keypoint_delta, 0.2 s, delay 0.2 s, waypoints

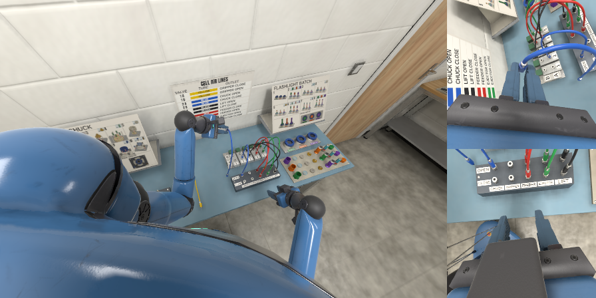R 245 700 245, -22 82 53, 92 0 40, 45. L 5 518 473, 62 66 43, -9 60 -79, 12. Base. Head 22 55. Camera 1733, 0 82 57, 100 0 0

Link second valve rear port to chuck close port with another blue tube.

R500500501 L533483484506487510500503493 B500500500 E495500
